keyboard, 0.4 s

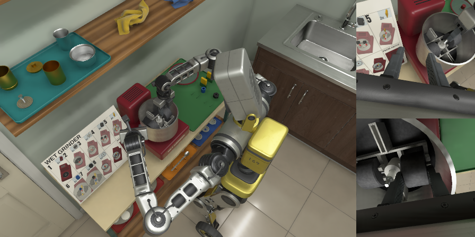R -69 1151 861, 0 100 0, 64 0 77, 42. L -195 1023 666, -13 64 76, 98 0 17, 40. Base. Camera 1348, 0 82 57, 100 0 0

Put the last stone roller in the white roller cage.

R> f21 x10
